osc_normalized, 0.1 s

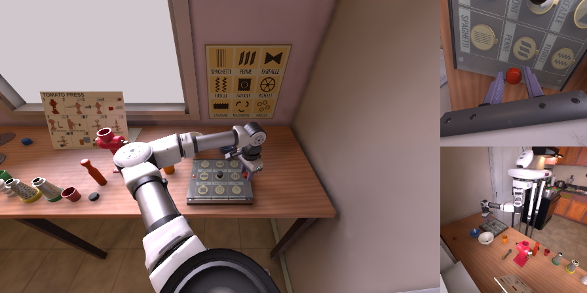R 669 -113 51, -1 1 -100, 89 46 0, 35. Base. Head 0 43. Camera 253 0 606, 73 0 -68, 0 -100 0

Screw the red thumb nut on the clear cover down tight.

[0.000, 0.000, 0.000, -0.002, -0.007, 0.020, 0.36, 0.000, 0.000, 0.000, 0.000, 0.000]
